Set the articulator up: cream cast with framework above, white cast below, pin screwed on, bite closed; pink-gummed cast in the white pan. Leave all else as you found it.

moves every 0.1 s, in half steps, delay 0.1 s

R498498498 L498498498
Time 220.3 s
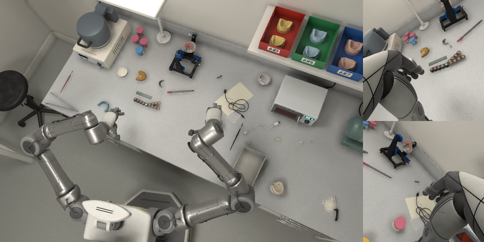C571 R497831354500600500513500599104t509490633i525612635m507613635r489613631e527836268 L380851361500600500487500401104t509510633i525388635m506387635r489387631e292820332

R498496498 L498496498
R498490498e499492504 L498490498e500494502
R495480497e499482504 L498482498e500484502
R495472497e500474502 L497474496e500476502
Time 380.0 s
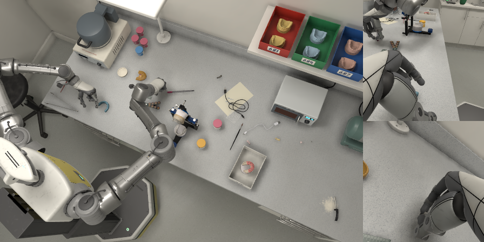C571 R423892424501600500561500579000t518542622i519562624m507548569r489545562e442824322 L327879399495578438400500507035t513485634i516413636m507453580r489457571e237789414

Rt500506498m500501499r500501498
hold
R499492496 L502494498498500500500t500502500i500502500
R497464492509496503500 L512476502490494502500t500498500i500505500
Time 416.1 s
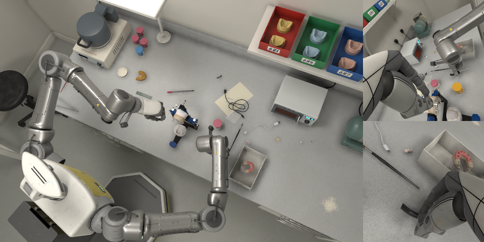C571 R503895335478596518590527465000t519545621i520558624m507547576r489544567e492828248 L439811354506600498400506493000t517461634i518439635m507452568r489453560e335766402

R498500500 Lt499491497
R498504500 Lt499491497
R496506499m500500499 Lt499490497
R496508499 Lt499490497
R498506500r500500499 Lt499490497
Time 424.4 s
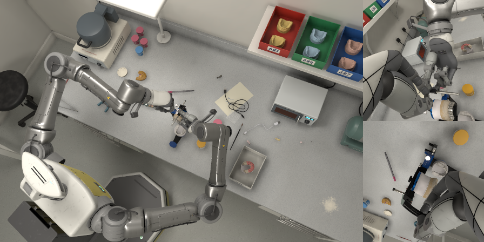C571 R459827367427509567504600491000t518541622i519560623m507549568r489547561e488836259 L451812366505600498400505493000t517461634i518439635m507452568r489453560e341769402

R492526501t501511496 L544528546t500491497
Rt500507497i501494497 L520542525502500498500t500491497
R496502499500500500500t500504499i501497499 L506534509t500491497
Rt500504499 L496516503t500491497
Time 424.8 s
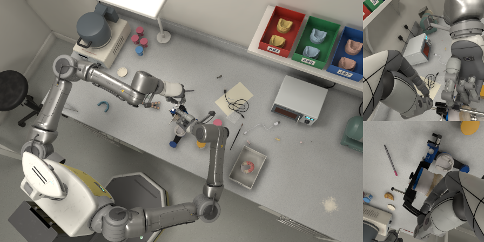C571 R456832369427503568499600494000t518541622i519560623m507549568r489547561e486841259 L461819376505600498400505493000t517461634i518439635m507452568r489453560e346774401

Rt500504498m500500501 L496502499t500491497
Rt500504498i500495498 Lt500491497
Lt500491497
Lt500491497
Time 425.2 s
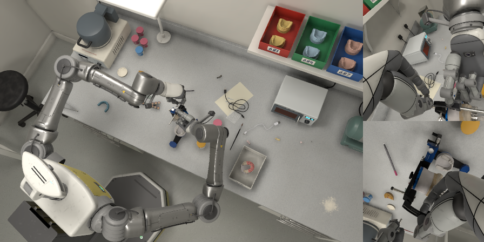C571 R456832369427503568498600494000t518541622i520561624m507549568r489547561e486842259 L461821376506600498400506493000t517461633i518439635m507452568r489453560e346776401

R498498500498498500500 L496498501t500491497
R498496502492492499500 Lt500491497
R501496504486486500500 Lt500491497
R500496502488490500500 Lt500491497
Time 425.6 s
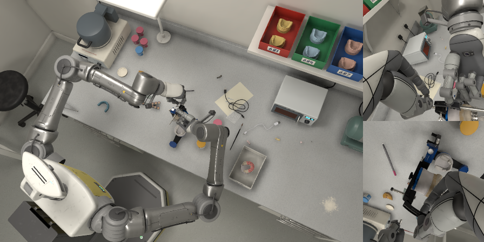C571 R456832369425505566498600491000t518541622i519561624m507549568r489547561e486840261 L461821376506600498400506493000t517461633i518439635m507452568r489453560e346776401

R498498500 Lt500491497
Lt500491498
Lt500491498
R496498499502500500500t500506498i501494497 Lt500491497
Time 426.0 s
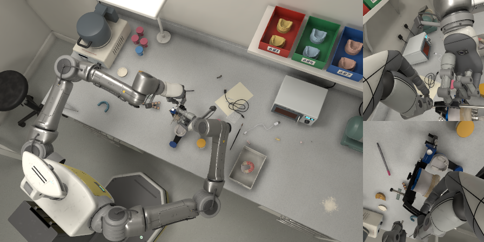C571 R457832369422508562499599486000t518541622i519561624m507549568r489547561e487838264 L461821376506600498400506493000t517461633i518439635m507452568r489453560e346776401

R496500499504498499500t500508497i501492496 Lt500491497
R494502499506498497500t500508497 Lt500491497
R496504499t500508497m500500499 Lt500491497
R496502499t500508497 Lt500491497
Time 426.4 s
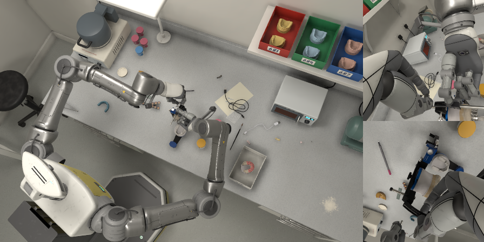C571 R456832369422507562500599488000t518541622i519560623m507549568r489547561e487839263 L461821376506600498400506493000t517461634i518439635m507452568r489453560e346776401

R496502499502500500500t500508497 Lt500491497
Rt500508497 Lt500491497
R498502498t500508497 Lt500491497
R498502498t500508497 Lt500491497
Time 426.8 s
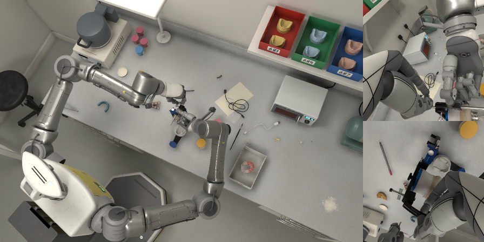C571 R456833369422507562500599490000t518541622i519560623m507549568r489547561e486840263 L461821376506600498400506493000t517461634i518439635m507452568r489453560e346776401

R496502501t500508497 Lt500491497
R496502501t500508497 Lt500491497
Rt500508497 Lt500491497
R498502498t500508497 Lt500491497
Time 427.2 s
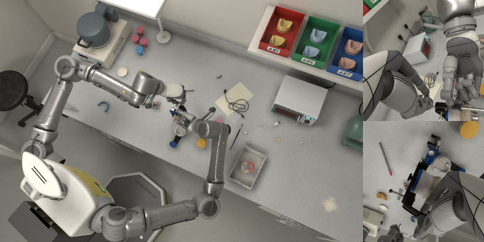C571 R456834369422506562500599490000t518541622i519560623m507549567r489547561e486840262 L461821376506600498400506493000t517461634i518439635m507452568r489453560e346776401

R498504498t500509497i502492496 Lt500491497
Rt500511496i502490495 Lt500491497
Rt500513495i502488494 Lt500491497
Rt501515494i502487493 Lt500491497
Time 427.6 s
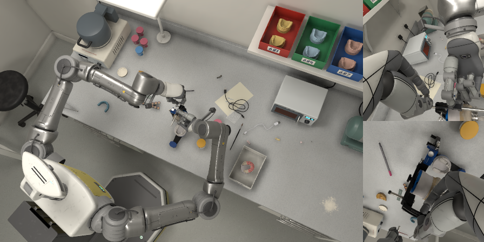C571 R456835369422507562500599490000t518540622i519559623m507549567r489547561e486840262 L461821376506600498400506493000t517461633i518439635m507452568r489453560e346776401

R496498499504500497500t500513494i502489494 Lt500491497
R496496499508500497500t501515493i503487493 Lt500491497
R496496499509500494500t501517493i503486492 Lt500491497
R498496498509500494500t501515494i502487493 Lt500491497
R498496500507500495500t501513495i499489494 Lt500491497
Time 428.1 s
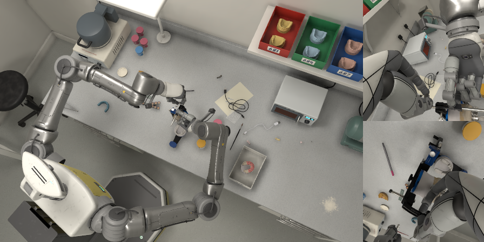C571 R456835369422506562502600494000t518541621i523559623m507549567r489547561e486841261 L461821376506600498400506493000t517461633i518439635m507452568r489453560e346776401

R498498500504500497500t501515494i501487493 Lt500491498
Rt501516493i501485491 Lt500491498
Rt502518492i502483490 Lt500491497
Rt501518492 L496500499t500491497
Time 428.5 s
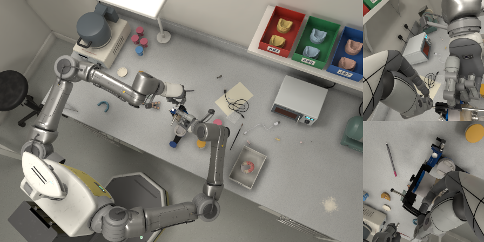C571 R456835369422505562504600497000t518541622i522560624m507549567r489547561e486842260 L461821376506600498400506493000t517461634i518439635m507452568r489453560e346776401

Rt502518492 L496508499t500491497
Rt501513494i502489494r500500499 L496514499502500498500t500491497
Rt500508497i501493497 L498518498t500491497
Rt500508497 L498516498t500491497
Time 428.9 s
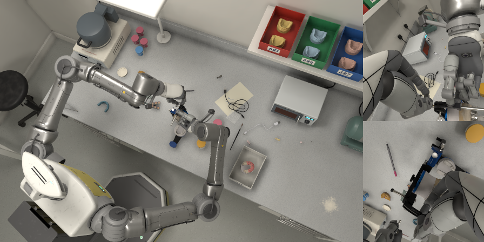C571 R456835369422505562504600497000t518541622i519560623m507549567r489547560e486842260 L461823376507600499400507493000t517461634i518439635m507452568r489453560e346777402

Rt500508497 L496516499t500491497
Rt500508497 L496514501t500491497
Rt500508497 L496510501t500491497
Rt500508497 L496508499t500491497
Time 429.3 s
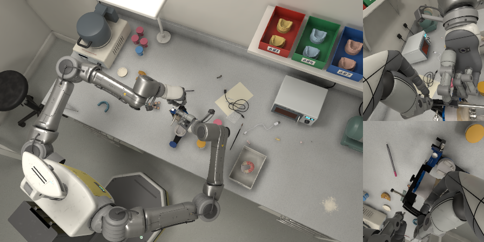C571 R456835369422505562504600497000t518541622i519560624m507549567r489547560e486842260 L461827376507600499400507493000t517461634i518439635m507452568r489453560e346779402

Rt500508497 Lt500491497
Rt500508497 Lt500491497
Rt500509497 Lt500491497
Rt500508497 Lt500491497i501510496
Rt500508497 L498498500502498500500t500491497
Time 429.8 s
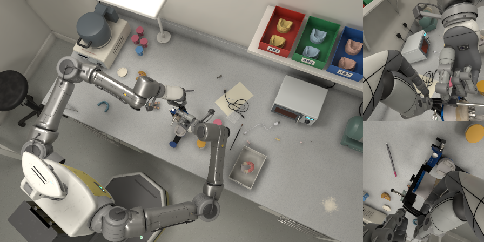C571 R456835369422505562504600497000t518541622i519560624m507549567r489547560e486842260 L461828376507600499400507493000t517461634i518439635m507452568r489453560e346780402

Rt500509496 L498500500506498499500t500491498
Rt500509497 L498504498510498500500t500490497i501509497
Rt500509497 L498506498508500501500t500490497
R496498499t500509497 L498504498504500501500t500490497
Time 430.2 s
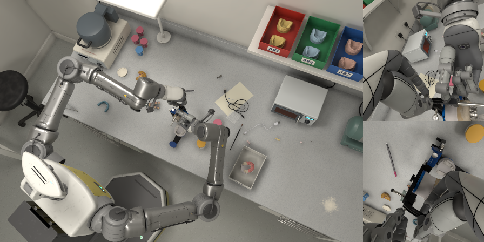C571 R456835369422505562504600497000t518541622i519560624m507549567r489547560e486842260 L461828376507600503401507492000t517462634i518440635m507452568r489453560e347780402

Rt500509496 L496502499t500490497
Rt500509496 Lt500491497
Rt500509496 Lt500491497
Rt500508497 Lt500491497
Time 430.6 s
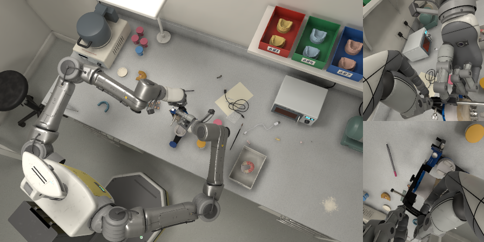C571 R456835369422505562504600497000t518541622i519560624m507549567r489547560e486842260 L461829376506600505401507492000t517461634i517439635m507452568r489453560e348780402

Rt500508497 L496498501500504500500t500491497
Rt500508497 L496500501500516500500t500491497
Rt500509497 L496500499500528500500t500491498
Rt500509497 L498502498502534500500t500491498e500500500
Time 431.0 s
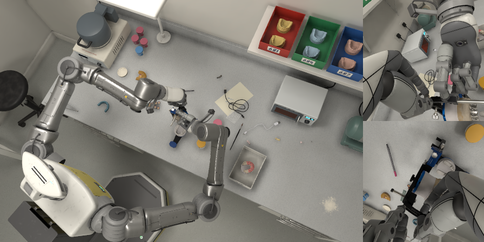C571 R456835369422505562504600497000t518540622i519560624m507549567r489547560e486842260 L461829376506600505400507497000t517461634i517439635m507452568r489453560e347780402

Rt500509497 L498502498502536500500t500491497
Rt500509497 L496500499500536502500t500490497
Rt500509496 L496502499500536502500t500490497
Rt500509496 L498500498500536502500t500491497
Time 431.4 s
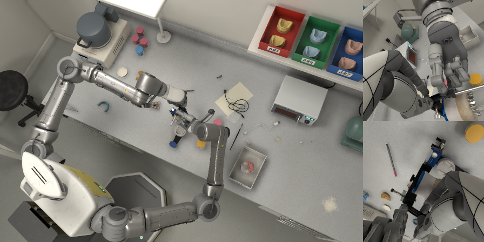C571 R456834369422505562504600497000t518541622i519560624m507549567r489547560e486842260 L461830376507600504403506523000t517461634i517439635m507452568r489453560e347780402

Rt500509496 L496502501500532502500t500491497
Rt500509497 L496502501500520500500t500491497
Rt500509497 Lt500490497
Rt500510496i502492496 L496500499t500491497
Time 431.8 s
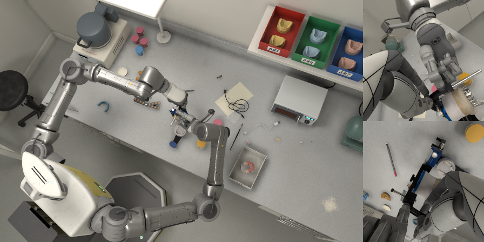C571 R456834369422505562504600497000t518540622i519560624m507549567r489547560e486842260 L461831376507600503410505543000t517461634i517439635m507452568r489453560e349784402

Rt500512495i502490495 L496500499t500491497
Rt500509497i501493497 L496502501t500491497
Rt500510496i501492496 Lt499491497
Rt500509497i501493497 Lt499491497
